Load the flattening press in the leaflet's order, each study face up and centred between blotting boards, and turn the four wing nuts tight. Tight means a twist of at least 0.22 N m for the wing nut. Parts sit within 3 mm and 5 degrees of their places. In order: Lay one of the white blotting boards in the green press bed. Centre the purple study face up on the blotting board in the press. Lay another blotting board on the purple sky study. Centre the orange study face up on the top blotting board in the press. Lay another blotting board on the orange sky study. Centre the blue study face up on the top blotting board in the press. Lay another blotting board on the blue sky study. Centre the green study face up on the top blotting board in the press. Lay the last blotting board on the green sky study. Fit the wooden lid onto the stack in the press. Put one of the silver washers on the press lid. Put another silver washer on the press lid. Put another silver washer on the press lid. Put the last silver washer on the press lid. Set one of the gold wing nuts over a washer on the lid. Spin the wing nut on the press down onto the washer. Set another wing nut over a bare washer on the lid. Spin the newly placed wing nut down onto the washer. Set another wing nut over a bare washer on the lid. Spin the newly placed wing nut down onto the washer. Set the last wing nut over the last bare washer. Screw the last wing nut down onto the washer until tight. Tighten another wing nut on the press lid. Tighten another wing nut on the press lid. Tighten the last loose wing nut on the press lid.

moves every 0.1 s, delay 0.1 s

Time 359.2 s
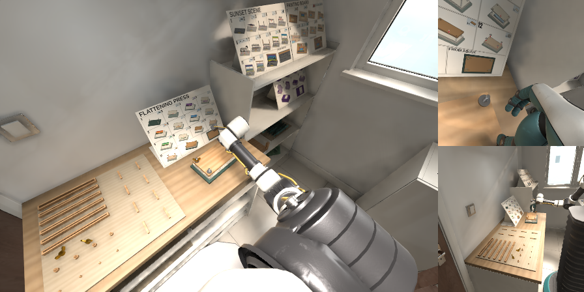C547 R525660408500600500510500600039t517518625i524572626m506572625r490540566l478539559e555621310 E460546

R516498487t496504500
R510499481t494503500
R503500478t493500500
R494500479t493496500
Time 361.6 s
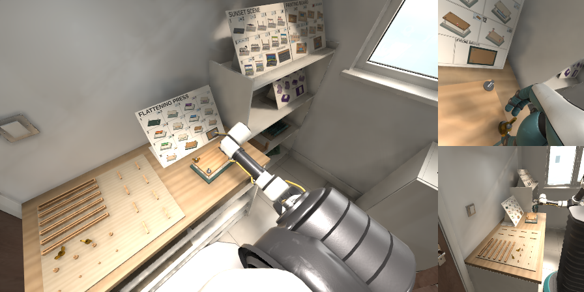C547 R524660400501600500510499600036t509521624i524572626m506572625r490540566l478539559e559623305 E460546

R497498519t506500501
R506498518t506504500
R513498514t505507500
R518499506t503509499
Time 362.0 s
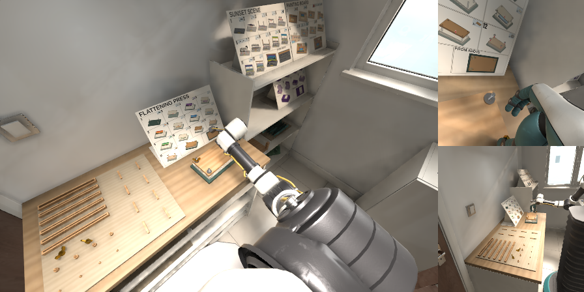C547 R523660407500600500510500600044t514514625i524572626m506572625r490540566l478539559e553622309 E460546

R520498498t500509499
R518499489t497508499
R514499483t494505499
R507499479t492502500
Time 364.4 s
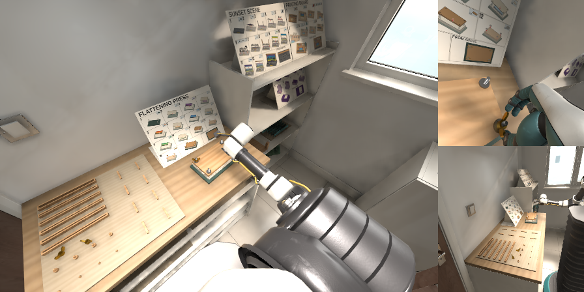C547 R527661399500600501510499600030t511527624i524572626m506572625r490540566l478539559e562622304 E460546

R486498515t504496501
R495499518t506499500
R502499517t507502500
R505498511t506506500
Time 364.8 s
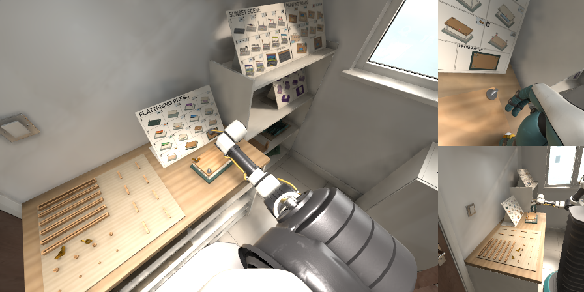C547 R522661404500600500510500600043t511515625i524572626m506572625r490540566l478539559e554623307 E460546

R502497504t505509500
R498491498t503512499
R497484493t501513499
R509478483t500512499
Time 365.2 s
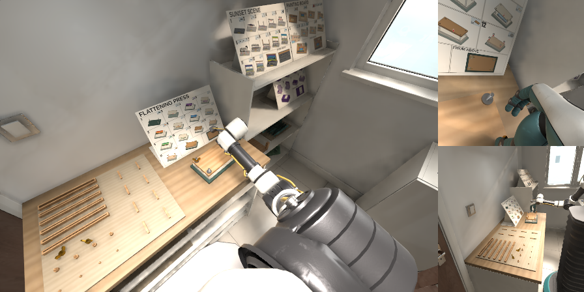C547 R522660407500600500510500600042t518515625i524572626m506572625r490540566l478539559e553622309 E460546

R521476474t498509499
R518483478t498502500
R508492488t498497500
Rt499495501
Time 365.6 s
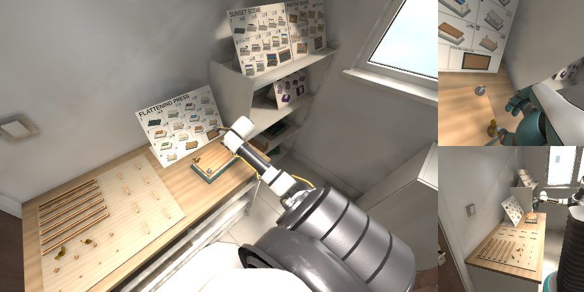C547 R527652399500600501510499600031t517527624i524572626m506572625r490540566l478539559e566619306 E460546

R498498499t499496500
R497497500t499503500i500495500m500495500
R491494499500501500500t500509498i500495499m500496499r500500499
R483491497500503501500t500503500i500496500m500496500r500500501
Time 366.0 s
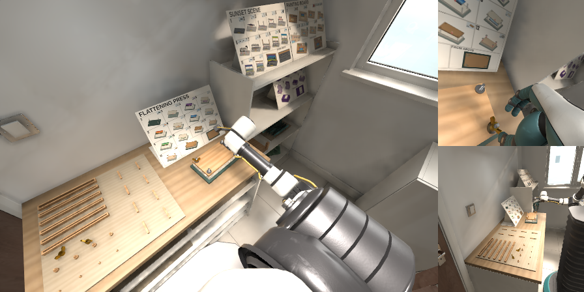C547 R527652399500600501510499600033t515523624i524571626m506571625r490540566l478539559e567619306 E460546

R467486496500506502500t501508498i499495499m500496499r500500499
R454484496500509502500t500497501i500501500m500501500r500500501
R442488496499511502500t500498501i500501500m500501500
R437494496498512501500
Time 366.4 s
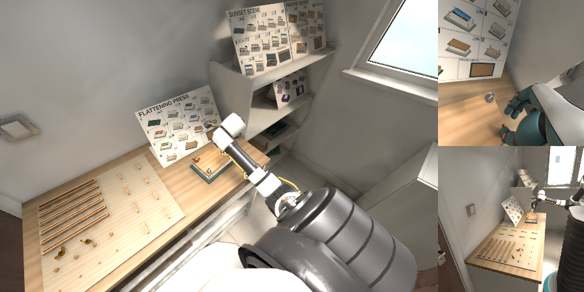C547 R518648398498600501516500599021t516530623i523565625m506566625r490540566l478539559e551624307 E460546

R436501495498512500500
R436506494499512500500
R438512491499512500500r500500499
R439516489500512499500
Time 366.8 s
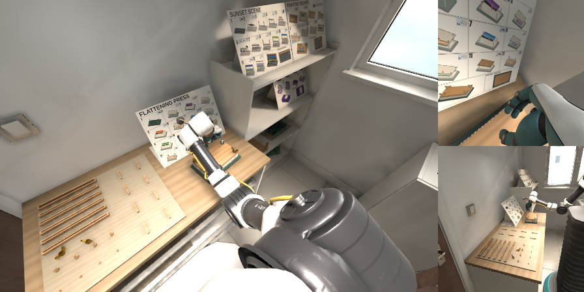C547 R490648396497600498534503594026t515527625i523567625m506568625r490540567l478539559e519624306 E460546

R446521486501510498500
R452523485501508497500
R466520486501506498500
R478514490501504499500
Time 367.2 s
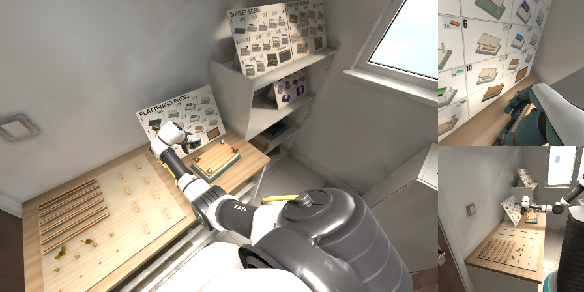C547 R468657392499600499548501588026t515527625i523567625m506568625r490540566l478539559e499618302 E460546

R491508494
hold
hold
hold
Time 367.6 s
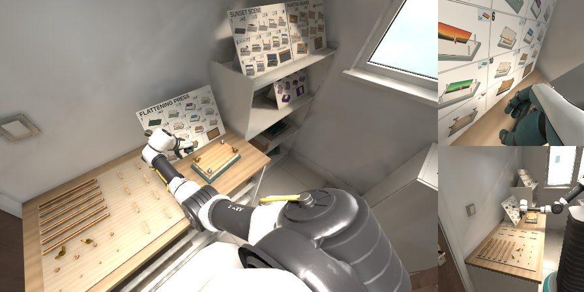C547 R462661389500600499551500586026t515527625i523567625m506568625r490540566l478539559e495616301 E460546

B500500501
B497505508
B492513520
B487522535
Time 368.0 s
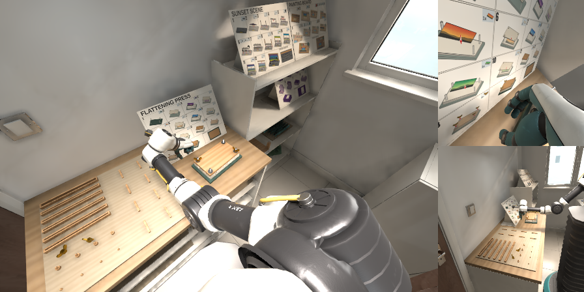C547 R462661389500600499551501586026t515527625i523567625m506568625r490540566l478539559e495616300 E460546

R498496494501500499500 B482530549
B476537561
R499497497 B473542569
B471545574
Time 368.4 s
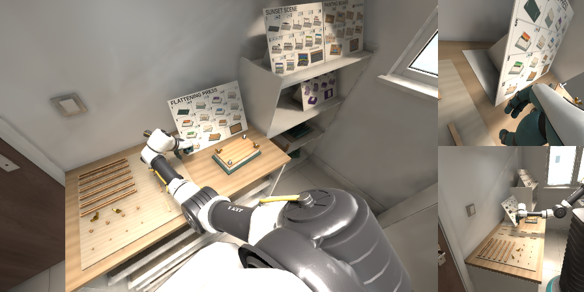C547 R462661388501600500551500586026t515527625i523567625m506568625r490540566l478539559e497616302 E460546

B470546576
B470544575
B473542571
B476537562
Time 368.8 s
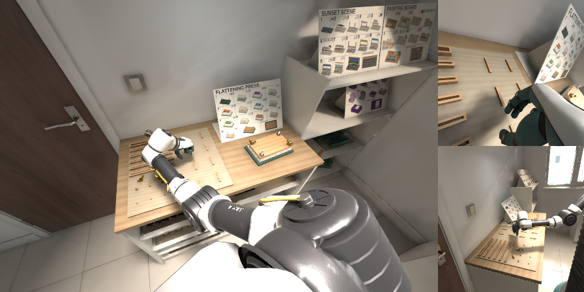C547 R463661389501600500551500586026t515527625i523567625m506568625r490540566l478539559e498616304 E460546

B481531551
B486522537
B492514522
hold
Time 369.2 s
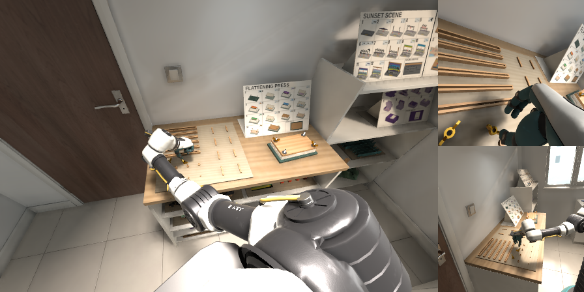C546 R462661390501600500551499586026t515527625i523567625m506568625r490540566l478539559e495616303 E460546

hold
hold
hold
hold
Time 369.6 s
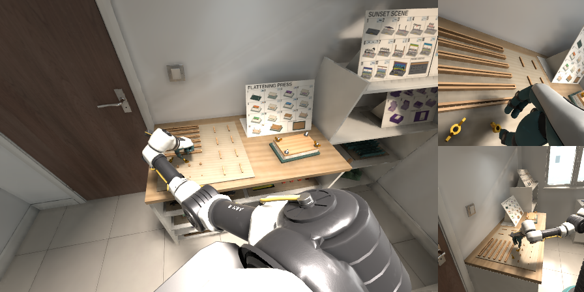C547 R462661389501600500551500586026t515527625i523567625m506568625r490540566l478539559e494616301 E460546

hold
hold
hold
hold
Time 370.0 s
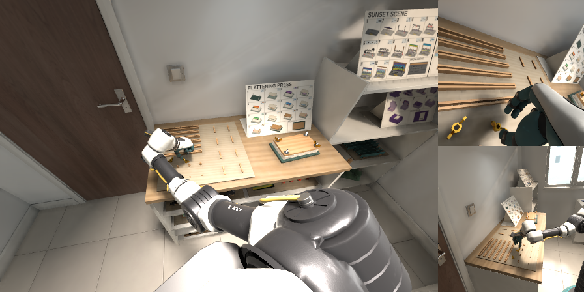C547 R462661389501600500551500586026t515527625i523567625m506568625r490540566l478539559e494616301 E460546

hold
R504500498500501500500
R509502497500502500500
R512506497500502501500
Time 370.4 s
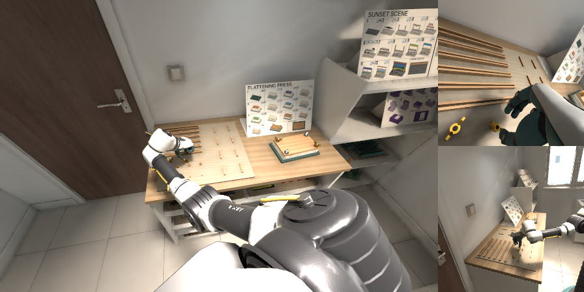C547 R463661389501600500552500586026t515527625i523567625m506568625r490540566l478539559e495616301 E460546

R511508498501502501500
R507505498
R502501499500501500500
R500498499
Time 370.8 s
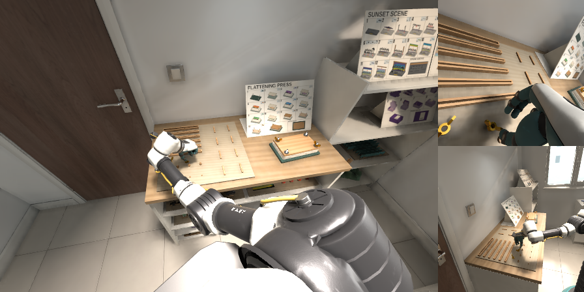C547 R466664389500600500553500585026t515527625i523567625m506568625r490540566l478539559e497618300 E460546

hold
R499499499
R496503499500498500500
R492508499500496500500
